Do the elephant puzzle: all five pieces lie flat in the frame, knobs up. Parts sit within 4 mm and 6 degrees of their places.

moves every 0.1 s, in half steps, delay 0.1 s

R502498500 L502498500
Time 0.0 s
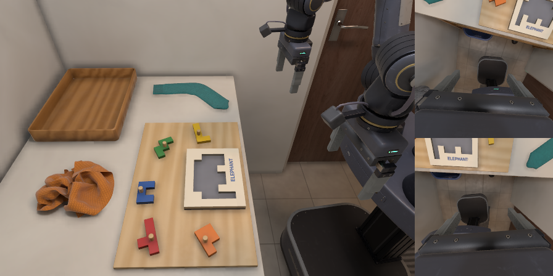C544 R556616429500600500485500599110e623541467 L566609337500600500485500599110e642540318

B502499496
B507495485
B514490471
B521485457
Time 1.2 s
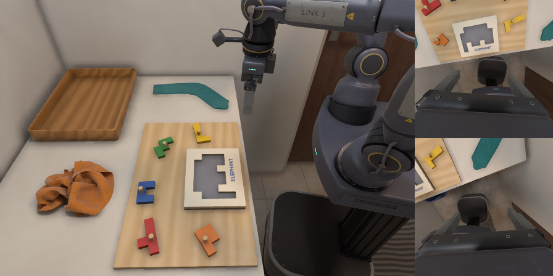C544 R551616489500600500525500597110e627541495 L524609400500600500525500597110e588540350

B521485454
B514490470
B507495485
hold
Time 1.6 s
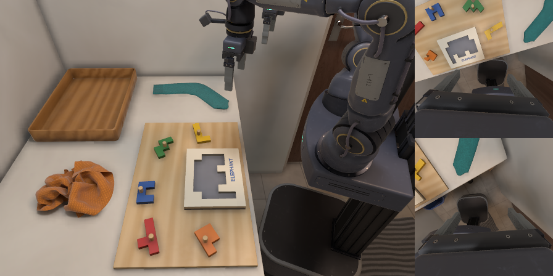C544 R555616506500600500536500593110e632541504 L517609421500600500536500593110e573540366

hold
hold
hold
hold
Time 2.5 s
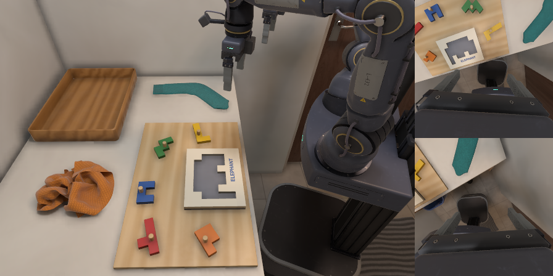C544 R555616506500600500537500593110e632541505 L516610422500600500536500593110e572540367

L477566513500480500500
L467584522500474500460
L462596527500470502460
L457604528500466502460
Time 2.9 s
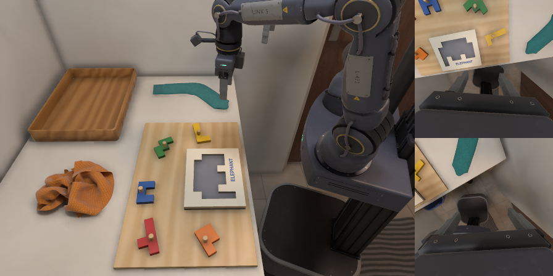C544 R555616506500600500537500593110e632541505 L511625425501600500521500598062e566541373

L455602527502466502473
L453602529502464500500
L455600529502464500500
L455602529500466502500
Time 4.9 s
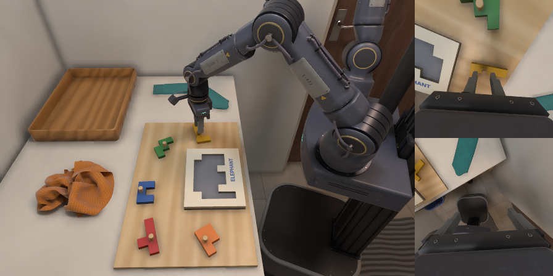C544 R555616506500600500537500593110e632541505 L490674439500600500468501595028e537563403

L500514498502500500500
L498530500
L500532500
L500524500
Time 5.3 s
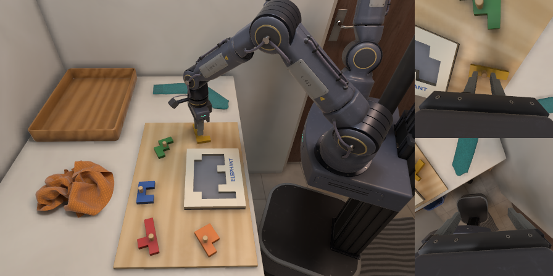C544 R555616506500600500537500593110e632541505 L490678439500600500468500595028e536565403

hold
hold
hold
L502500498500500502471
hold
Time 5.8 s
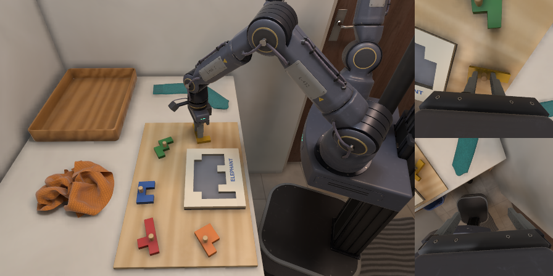C544 R555616506500600500537500593110e632541505 L490680439500600500468500595028e535567404

hold
hold
hold
hold
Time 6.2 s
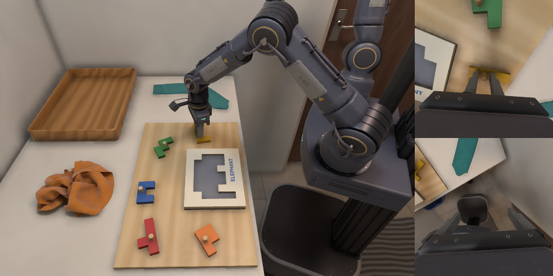C544 R555616506500600500537500593110e632541505 L490680439499600500468500595018e535566404

hold
hold
L500496498
L501486496
L500476492
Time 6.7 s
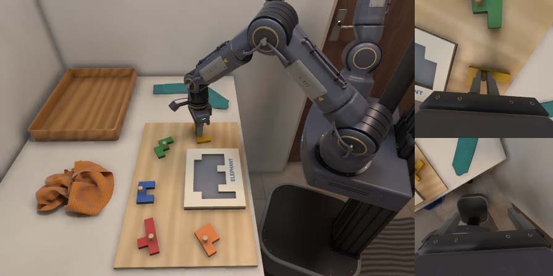C544 R555616506500600500537500593110e632541505 L490680439500600500468500595012e535566404

L501470474500502500500
L502472453500506500500
L504480425500508500500
L504492403500510498500
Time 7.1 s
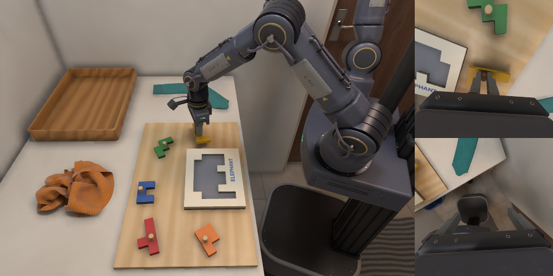C544 R555616506500600500537500593110e632541505 L490674432499600500470500595012e537562400

L503498380500512498500
L503500372500512500500
L504500368500512500500
L504498376500512500500
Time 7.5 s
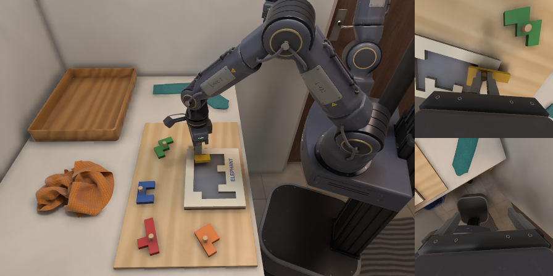C544 R555616506500600500537500593110e632541505 L490674407500600501478499598012e538558385

L504498393500512500500
L504498415500510500500
L503500439
L504500464498504500500
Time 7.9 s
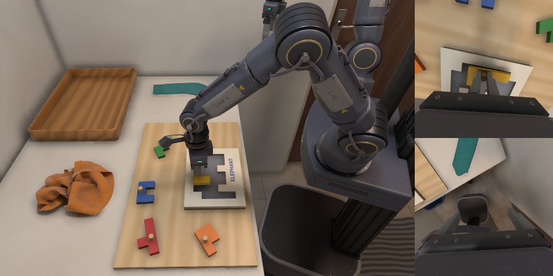C544 R555616506500600500537500593110e632541505 L490674386500600501486499599012e540557372

L502498482
L501498494
hold
hold
hold
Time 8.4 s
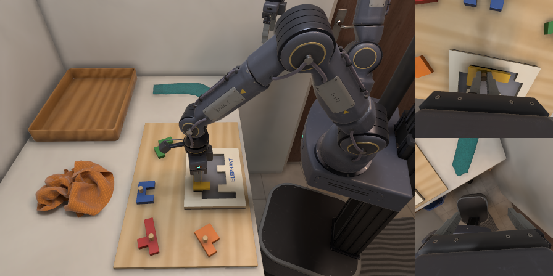C544 R555616506500600500537500593110e632541505 L490674383500600500487500599012e541557369

hold
L502502500
L502506500
L504510501
L504514501
L502514500
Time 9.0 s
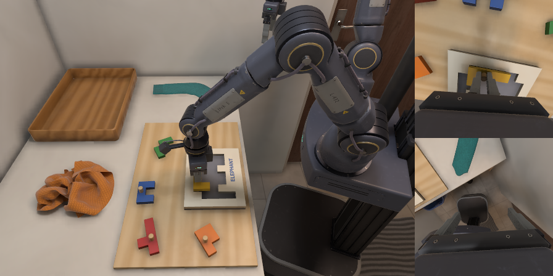C544 R555616506500600500537500593110e632541505 L490675383500600500487500599012e540557370

L500510498
L500504498
hold
hold
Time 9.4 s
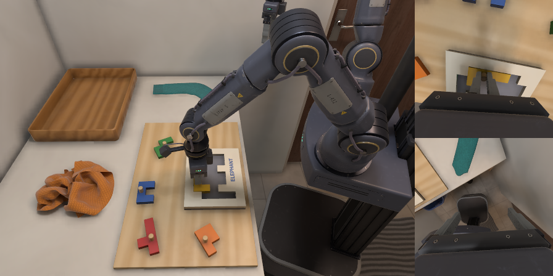C544 R555616506500600500537500593110e632541505 L490678383500600500487500599012e539559370

L502498500500500500516
hold
hold
hold
L502496500
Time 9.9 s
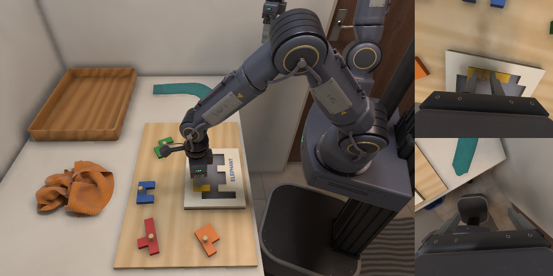C544 R555616506500600500537500593110e632541505 L490678383500600500487500599028e539559370

L502484500
L502470500
L500462502
L497464505
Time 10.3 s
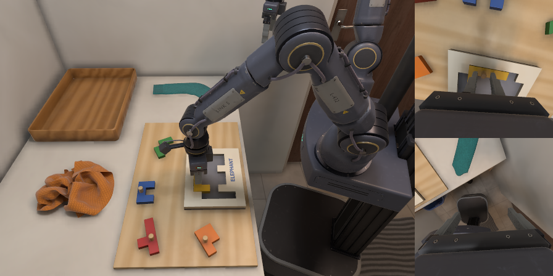C544 R555616506500600500537500593110e632541505 L490674383500600500487500599028e540557370

L486476517500498502500
L474490533500496500500
L460500553500492500500
L449500569500490500500
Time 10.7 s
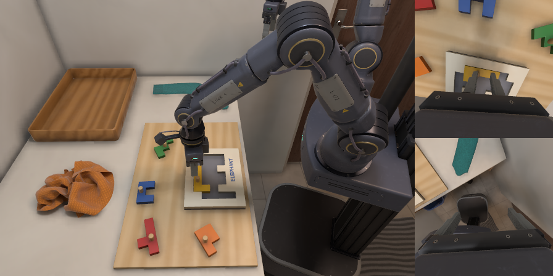C544 R555616506500600500537500593110e632541505 L486670388500600500485500599028e541556371

L437500583500488502500
L431502592500486502500
L429506593502486500500
L434510588502486500500
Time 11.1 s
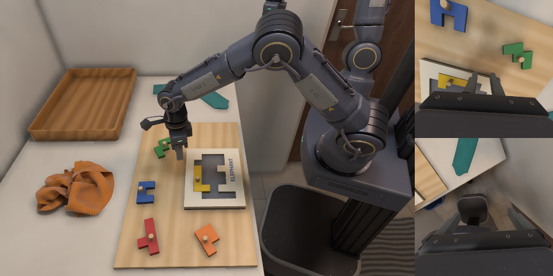C544 R555616506500600500537500593110e632541505 L473671406500600500476500597028e533563382

L443512578500488502500
L454510562500492502500
L469506540502494502500
L481504523
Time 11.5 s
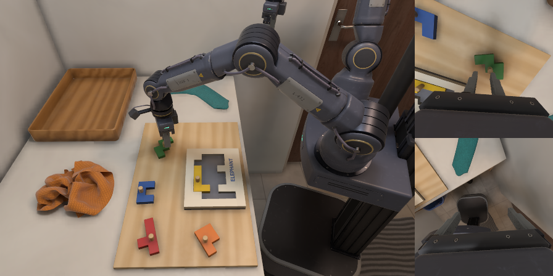C544 R555616506500600500537500593110e632541505 L462673421500600500469500595028e526575394

L492500510
L499500504500500500500
hold
hold
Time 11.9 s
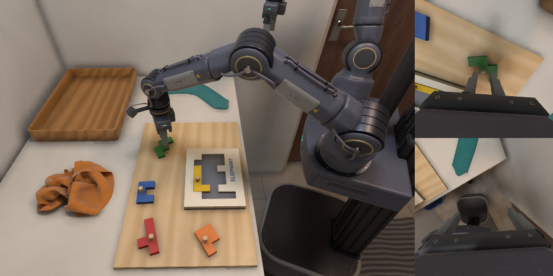C544 R555616506500600500537500593110e632541505 L460674423500600500467500595028e524578396

L503514497
L503528497
L503532497
L500522498
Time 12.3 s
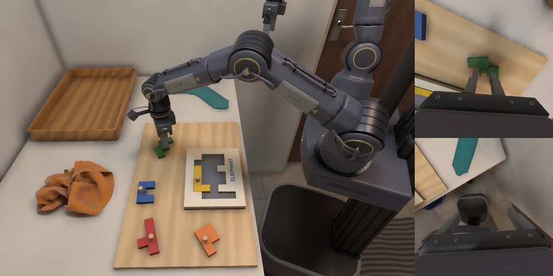C544 R555616506500600500537500593110e632541505 L460678423500600500468500595028e523579397

L502510500
L502502500
hold
hold
L500498500500500500472
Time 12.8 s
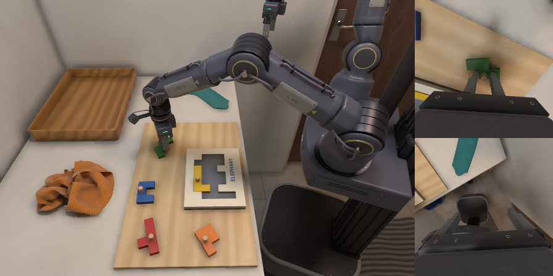C544 R555616506500600500537500593110e632541505 L460680423500600500468500595028e523581397

hold
hold
L502498498
hold
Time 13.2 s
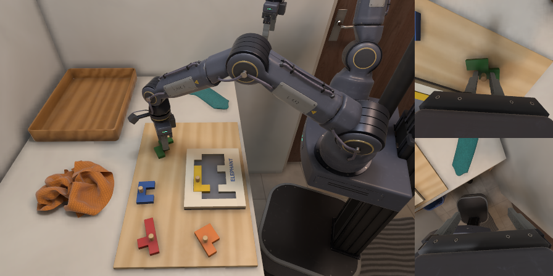C544 R555616506500600500537500593110e632541505 L460680423500600500468500595018e523581397

hold
hold
L502492498500502500500
L505484497500506500500
L514472491500518500500
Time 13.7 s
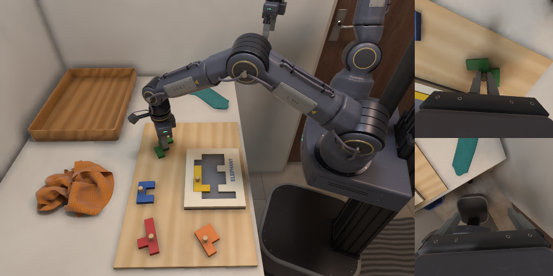C544 R555616506500600500537500593110e632541505 L460680423500600500468500595012e523581397

L524466485500532500500
L536468475500552500500
L544478468500568500500e517462450
L551488462500580500500
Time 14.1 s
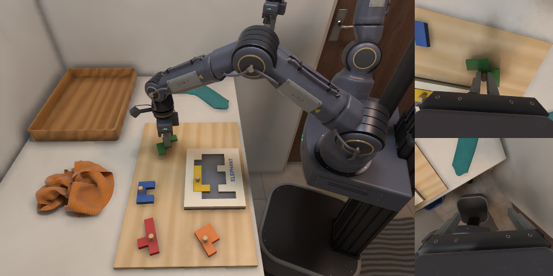C544 R555616506500600500537500593110e632541505 L464674420500600500490500600012e526574392

L558496457500588500500
L561498456500592500500
L561498456500594498500
L560498458500594498500
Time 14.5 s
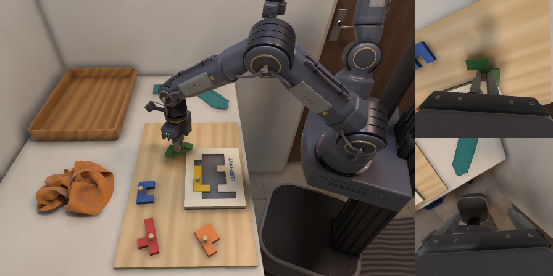C544 R555616506500600500537500593110e632541505 L475673412499600501550500587012e530567380

L560500458500594500500
L560500458500590500500
L558502459500588500500
L550502466500578500500
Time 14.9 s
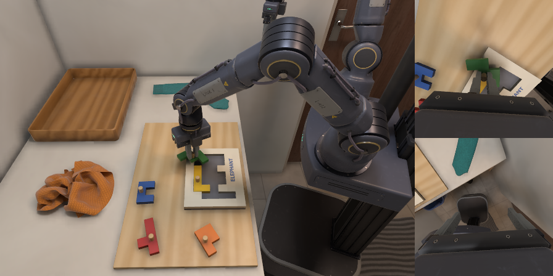C544 R555616506500600500537500593110e632541505 L487673403500600501593500538012e535562369

L539502471500562500500
L527502481500542500500
L517500487500526498500
L509498496
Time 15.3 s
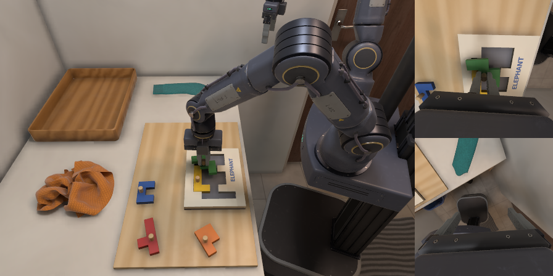C544 R555616506500600500537500593110e632541505 L495674397500600501600500493012e539560362

hold
hold
L502500498500500502500
hold
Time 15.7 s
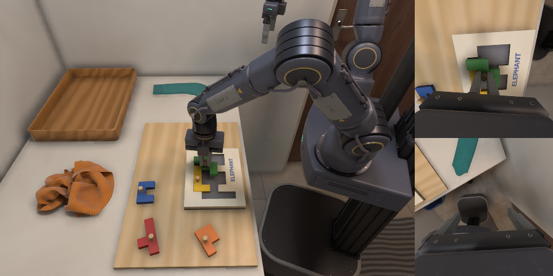C544 R555616506500600500537500593110e632541505 L496674396501600501599499487012e540560361

hold
L502500500
L502506500
L502512500
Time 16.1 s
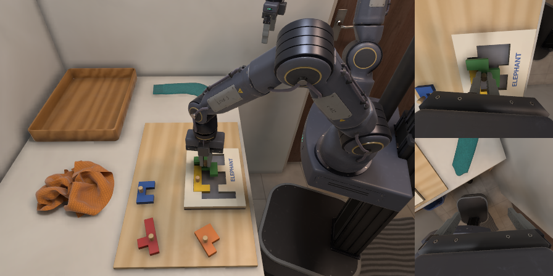C544 R555616506500600500537500593110e632541505 L496674396501600501599500487012e540560361

L502516500
L502516500
L502514500
hold
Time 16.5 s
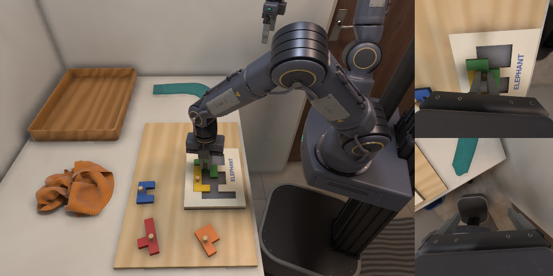C544 R555616506500600500537500593110e632541505 L497677396501600501599499487012e538561362

hold
hold
L502500500500500500516
hold
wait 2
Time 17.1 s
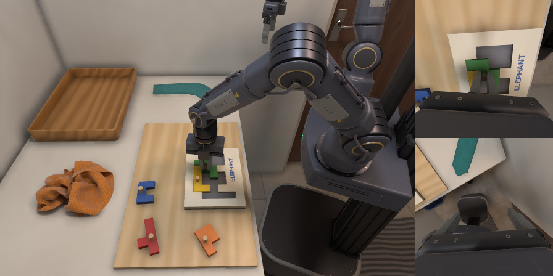C544 R555616506500600500537500593110e632541505 L497678396501600501599500487013e537562362

hold
hold
L502490500
L500478500
L500470498
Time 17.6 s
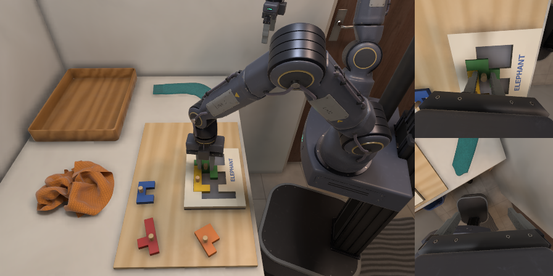C544 R555616506500600500537500593110e632541505 L497678396501600501599499487028e538562362

L498466498
L487474493500498500500
L470486486500496500500
L448496475500492500500
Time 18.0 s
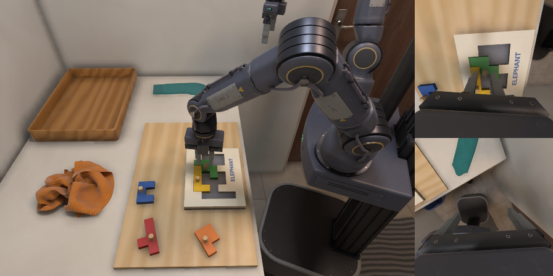C544 R555616506500600500537500593110e632541505 L495672396500600501599500488028e540559361

L427498466500488500500
L409500458500484500500
L392502450500480500500
L386504447498480502500
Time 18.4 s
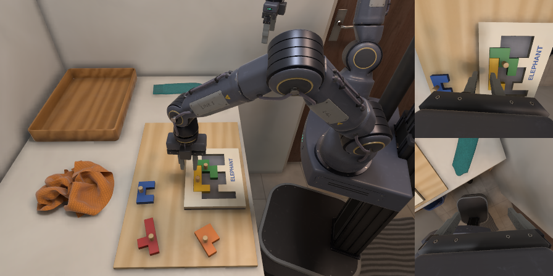C544 R555616506500600500537500593110e632541505 L481671389501600501600499496028e535565360

L386506449498480502500
L399506456500484502500
L414506461500486502500
L437504470500490502500
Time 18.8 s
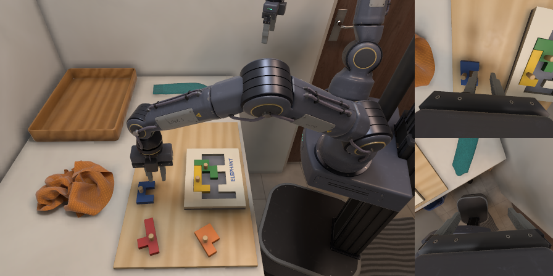C544 R555616506500600500537500593110e632541505 L457673379501600500600499510028e525579361

L461502483500492502500
L479500492
hold
hold
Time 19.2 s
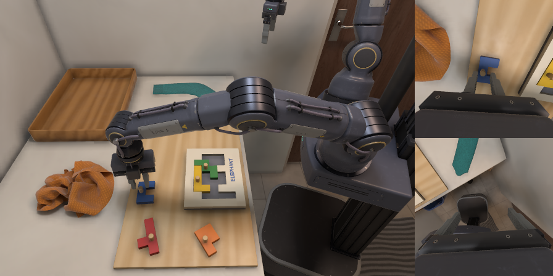C544 R555616506500600500537500593110e632541505 L448674374501600500599499515028e520588363

hold
hold
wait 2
L500496502
hold
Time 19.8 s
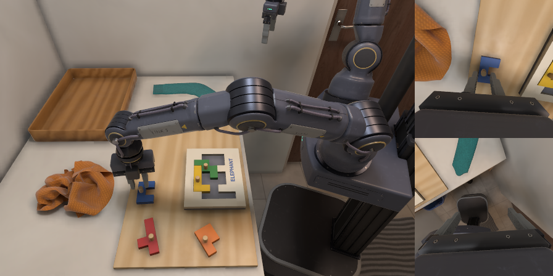C544 R555616506500600500537500593110e632541505 L447674374500600500599500515028e520588363

L502498500
hold
L502500500
L504514501
L504528499
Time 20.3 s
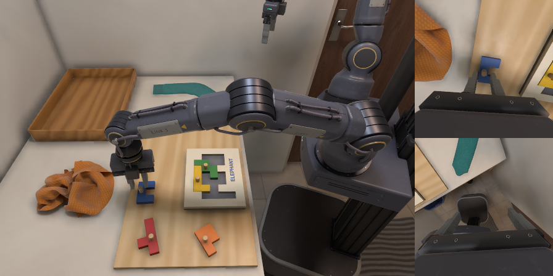C544 R555616506500600500537500593110e632541505 L447674375500600500599500515028e520588363

L504530499
L502522498
L502512500
hold
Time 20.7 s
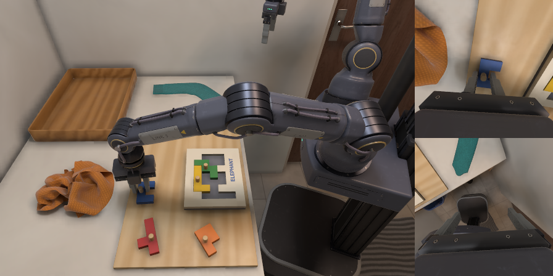C544 R555616506500600500537500593110e632541505 L447680374501600500599499515028e519590363

hold
hold
L502496498500500500472
hold
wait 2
